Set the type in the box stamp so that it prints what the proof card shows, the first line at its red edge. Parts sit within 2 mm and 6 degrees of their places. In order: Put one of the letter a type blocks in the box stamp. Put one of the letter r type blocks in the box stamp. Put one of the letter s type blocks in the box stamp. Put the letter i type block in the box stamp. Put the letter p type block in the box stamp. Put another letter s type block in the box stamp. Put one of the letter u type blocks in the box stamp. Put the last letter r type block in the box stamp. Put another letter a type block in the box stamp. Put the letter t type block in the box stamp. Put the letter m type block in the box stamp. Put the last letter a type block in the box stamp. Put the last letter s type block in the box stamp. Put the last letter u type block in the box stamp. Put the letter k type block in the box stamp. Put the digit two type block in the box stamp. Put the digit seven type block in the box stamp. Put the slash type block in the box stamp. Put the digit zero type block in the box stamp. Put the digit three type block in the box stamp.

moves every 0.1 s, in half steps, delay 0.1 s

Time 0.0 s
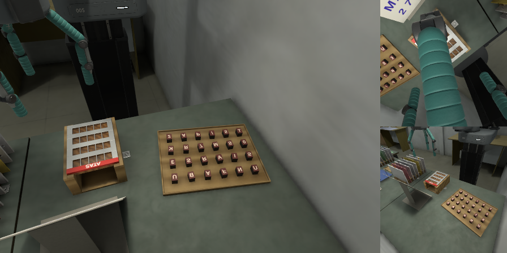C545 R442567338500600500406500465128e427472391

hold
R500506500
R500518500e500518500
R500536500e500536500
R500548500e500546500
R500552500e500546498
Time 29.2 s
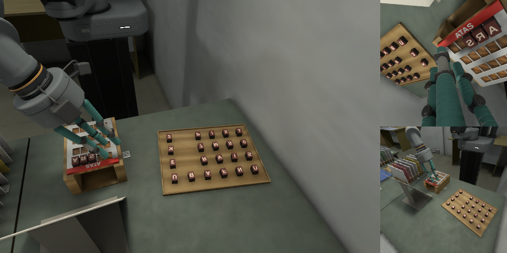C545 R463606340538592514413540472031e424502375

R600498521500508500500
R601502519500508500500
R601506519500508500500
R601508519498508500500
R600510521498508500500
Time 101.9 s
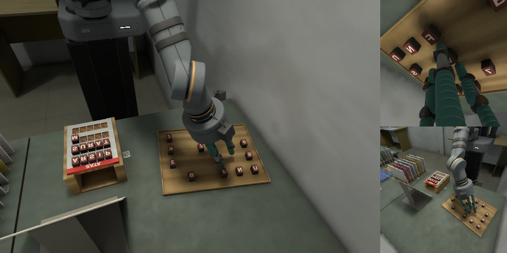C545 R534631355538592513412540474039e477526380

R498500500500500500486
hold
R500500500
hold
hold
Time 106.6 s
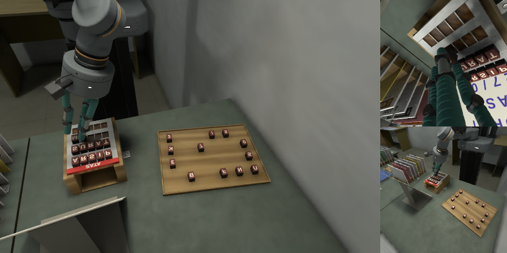C545 R437609352464592487586539532026e443494391

R500512500
R500510500
R500510500
R500510500
R500506500
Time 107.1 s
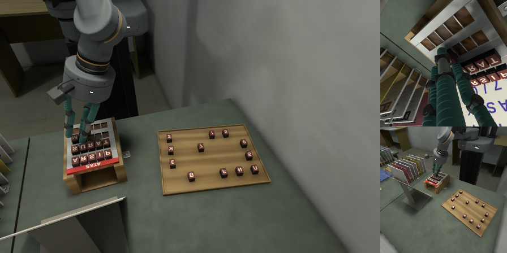C545 R437612352464592486586539532026e444495389

hold
hold
R500500500500500500510
R500500500500502500504
hold
hold
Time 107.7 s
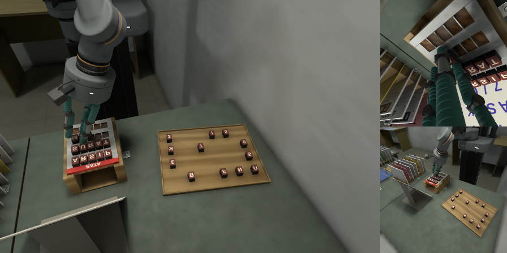C545 R437613352464592487586539532030e444496389

hold
hold
R500490500
R504478500
R518472502
R538472502498500500500
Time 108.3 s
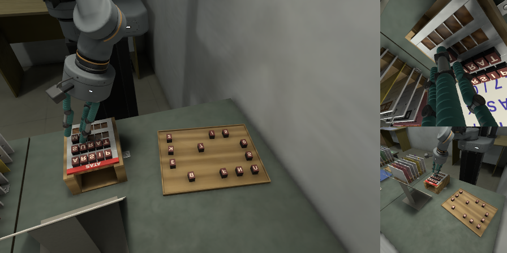C545 R438610352464592487587539532031e444495390

R564480503496512498500
R582488505493524491508
R590494508490538485500
R589498510486550480500
R589502510484564476500
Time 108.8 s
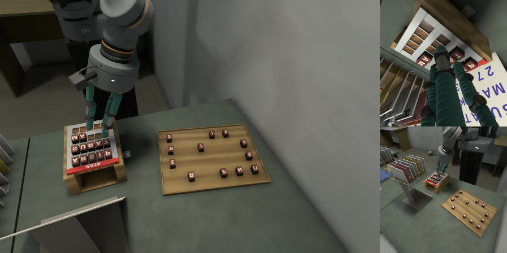C545 R455606353467594487593534515037e452494394

R591504510483572474500
R593506510485576472500
R595506510489578473500
R596506508493578473500
R596508506495578473500
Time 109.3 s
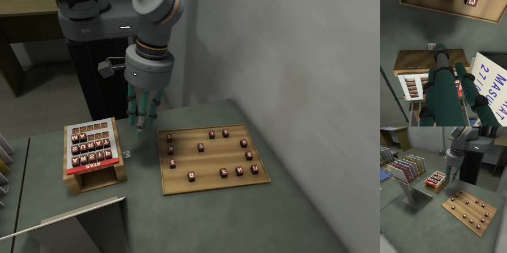C545 R480607357482598491585511449039e460496395

R596510506497580475500
R596510506499580476500
R598512507501580476500
R598512505503580476500
R598512503507580477500
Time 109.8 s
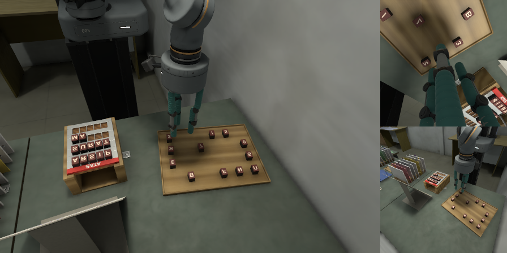C545 R506609359499600496529496404039e470502394

R597514500511578477500
R597516500513578477500
R597518498515580477500
R595520498518580480500
R591524498520578480500
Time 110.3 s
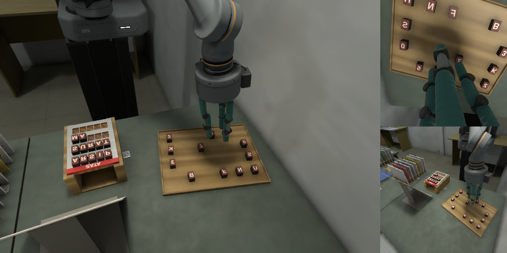C545 R529613360515599500463506407039e481511393

R587530495522576480500
R579532494524574480500
R561536495524566484500
R543536493520554486500
R523530492515540490500
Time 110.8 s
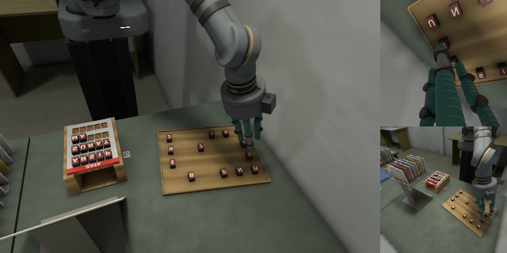C545 R554621361532595505413532463039e490524391

R507520495511528493500
R500510496507516495500
hold
hold
hold
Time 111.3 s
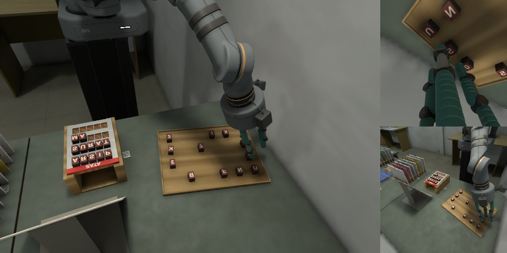C545 R557626359539592506409539487039e490528389

R500514496
R501528494502500500500
R498528496
R500518498
hold
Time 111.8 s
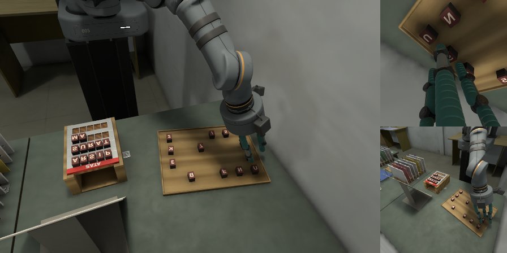C545 R557630359538592507409539487039e490532388

hold
hold
R500502500500500500486
hold
hold
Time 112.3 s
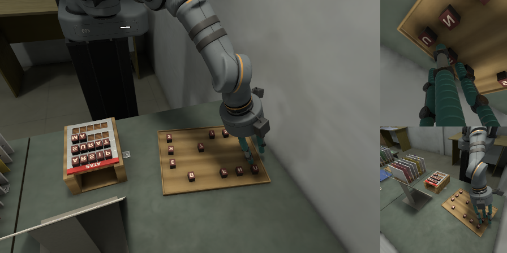C545 R557631359539592506409539487038e490533388

hold
hold
hold
R500486500500500500495
R498472500
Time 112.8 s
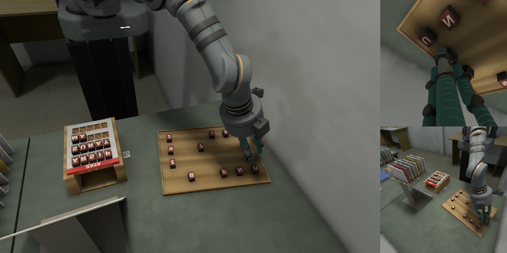C545 R557631359539592506409539487027e490533388

R488454499500498500500
R472444501
R446438500502496500505
R420442499502494502500
R404452498502494502500
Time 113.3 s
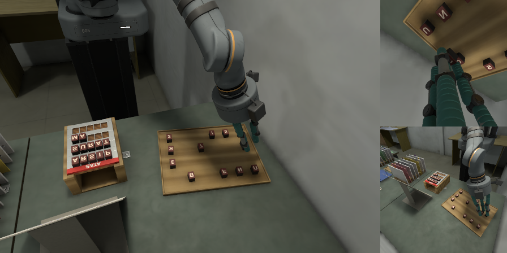C545 R549618358539592507409540485026e485521388

R398462499502494502500
R395470501502494500500
R393476501502494500500e420456491
R392480498502494502500e420464491
R392482498502494502500
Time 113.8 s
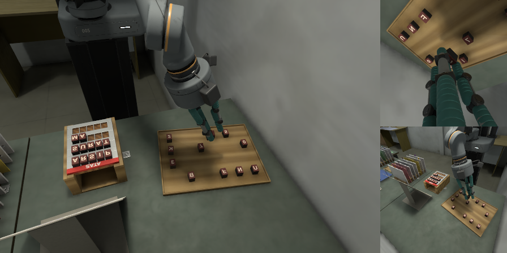C545 R524609358539592508410540481026e466504387

R392486498
R391488500502494500500
R392490498502494500500
R392492498502494502500
R392496498502494502500
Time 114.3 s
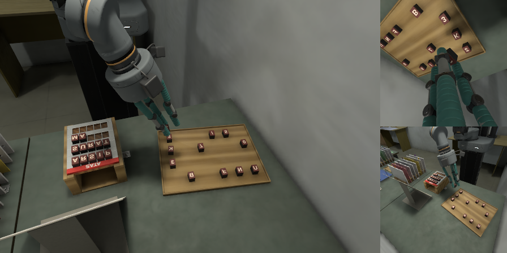C545 R495605357539592510411540477026e445496386

R392498498502494502500
R390498498502496500500
R390500498500496500500
R394504499500494500500
R401508499500494502500
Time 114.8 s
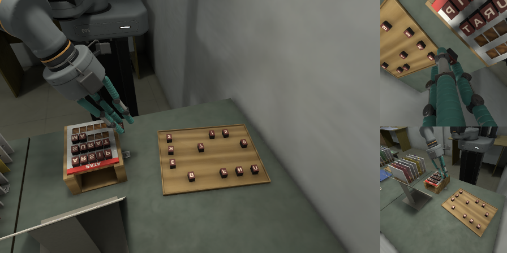C545 R463604356538592511412540472026e426493386

R416512499502494502500
R434514499
R458514497500496502500
R480514500
R492508501
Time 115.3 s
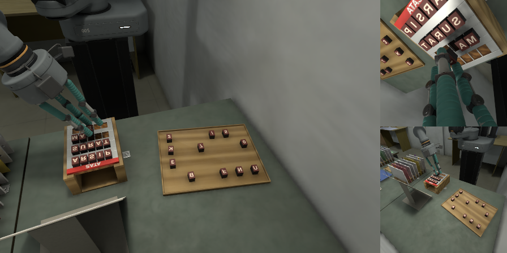C545 R445607355537592513414539469026e413494383

R498502500500500500500
hold
R500500500
hold
hold
R500504498
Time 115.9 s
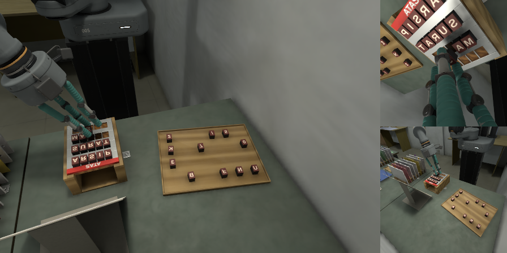C545 R445608355537592513414539468026e413494383

R500510498
R500512498
R500512500
R500512500
R500512500
